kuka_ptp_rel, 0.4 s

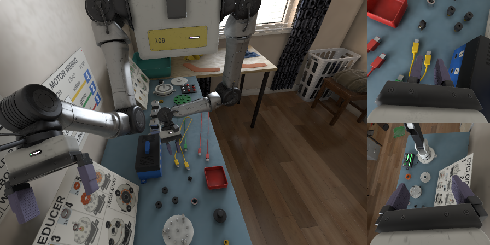R joints 30 -5 15 112 16 -99 158, 592 -253 1187, 70 28 -66, 30 -95 -9, 94. L joints -2 4 -78 91 -50 -88 -87, 224 -60 842, 73 16 -66, 22 -98 0, 28. Torso joints 525. Base. Camera 758 -35 1480, -75 4 -66, 10 99 -5

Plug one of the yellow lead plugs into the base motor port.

L: PTP_REL {A1 1.03, A2 -0.66, A3 0.74, A4 -5.64, A5 0.66, A6 3.75, A7 3.09}
